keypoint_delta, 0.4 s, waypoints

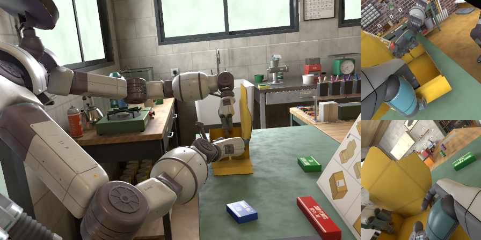R 158 397 1208, 5 26 96, 100 5 -7, 19, tips 29 29 133, 29 82 134, 9 54 91. L 175 416 1418, 1 100 0, 5 0 100, 0, tips 22 -48 151, 24 -72 153, 9 -56 79. Base. Camera 1280, -2 23 97, 100 9 0

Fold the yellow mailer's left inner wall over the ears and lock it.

R506524497494493501503497500t495500500i497505500m500500500 L504520502500500500500500500t501485494i502515495m500500500 B500501500
